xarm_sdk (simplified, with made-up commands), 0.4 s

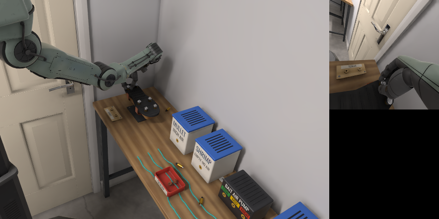R 688 101 120, 0 0 -100, -33 94 0, 9, tips 19 42 149, 31 70 150, 8 71 150, -13 49 77. Base. Camera -297 -788 1014, 66 43 -62, 60 -79 9
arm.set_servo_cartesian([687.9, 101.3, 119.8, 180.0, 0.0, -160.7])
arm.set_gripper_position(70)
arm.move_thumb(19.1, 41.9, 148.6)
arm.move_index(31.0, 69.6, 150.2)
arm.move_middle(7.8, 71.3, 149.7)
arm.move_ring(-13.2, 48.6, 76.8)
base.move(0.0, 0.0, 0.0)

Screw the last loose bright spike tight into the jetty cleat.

arm.set_servo_cartesian([687.0, 101.6, 119.7, 180.0, -0.1, -185.7])
arm.set_gripper_position(0)
arm.move_thumb(21.1, 56.7, 144.1)
arm.move_index(29.0, 61.7, 147.2)
arm.move_middle(7.4, 65.3, 147.0)
arm.move_ring(-13.2, 48.2, 72.7)
